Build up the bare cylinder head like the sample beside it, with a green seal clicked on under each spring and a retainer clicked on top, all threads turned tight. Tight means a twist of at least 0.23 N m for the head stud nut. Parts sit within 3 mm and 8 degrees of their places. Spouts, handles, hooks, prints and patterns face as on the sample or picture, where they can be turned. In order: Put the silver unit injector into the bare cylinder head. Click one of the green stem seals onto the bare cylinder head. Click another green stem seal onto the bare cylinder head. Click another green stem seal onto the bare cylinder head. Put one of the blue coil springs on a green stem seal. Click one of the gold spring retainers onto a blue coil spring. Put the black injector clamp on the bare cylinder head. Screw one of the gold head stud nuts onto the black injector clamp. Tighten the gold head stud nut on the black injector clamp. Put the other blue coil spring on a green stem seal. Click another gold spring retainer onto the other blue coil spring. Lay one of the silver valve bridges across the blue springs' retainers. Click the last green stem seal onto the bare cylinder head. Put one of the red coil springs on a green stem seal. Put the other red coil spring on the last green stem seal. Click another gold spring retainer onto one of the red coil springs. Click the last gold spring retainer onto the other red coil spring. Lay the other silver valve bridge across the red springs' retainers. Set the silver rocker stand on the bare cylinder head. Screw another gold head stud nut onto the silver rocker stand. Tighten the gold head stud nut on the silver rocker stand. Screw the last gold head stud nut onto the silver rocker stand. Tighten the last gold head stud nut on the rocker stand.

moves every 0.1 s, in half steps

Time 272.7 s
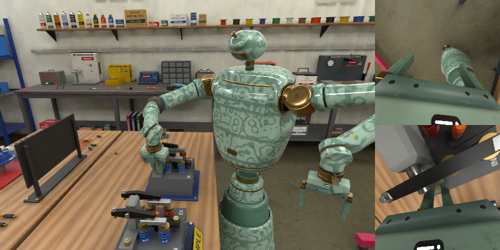C521 R462642468502597523597503478018e456581529 L606638399500600500415500553110e663541412

hold
hold
hold
R498500501499510503490
R498500501499520505500
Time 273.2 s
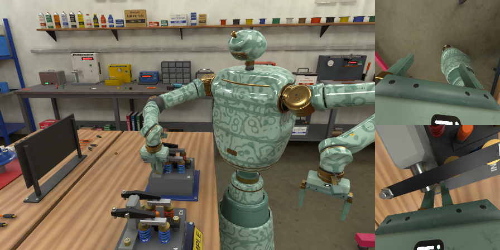C521 R462642468502597523597503478017e456581528 L606638399500600500415500553110e663541412

R498500501500518504500
hold
hold
hold
hold
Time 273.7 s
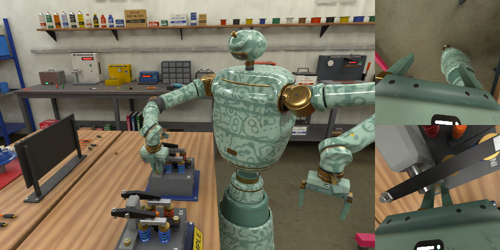C521 R462642468502597522596504471017e456581529 L606638399500600500415500553110e663541412

R498500501499504503510
R498500501499502503508
R500498500501502502500
hold
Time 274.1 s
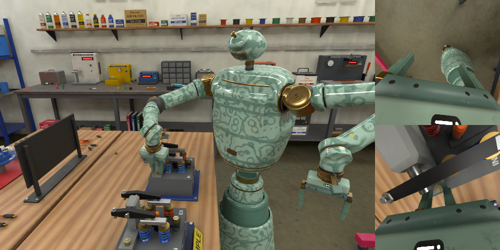C521 R462642468502597522595505470025e456581529 L606638399500600500415500553110e663541412

R502486499
R502466499
R491446485500494500500
R474436462500486500500
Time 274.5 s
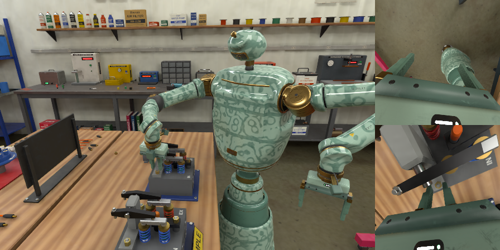C521 R461636467501597523595506471025e455577527 L606638399500600500415500553110e663541412

R449442463500478500500
R421458494499472498500
R405478532499468498503
R402494562498466501500
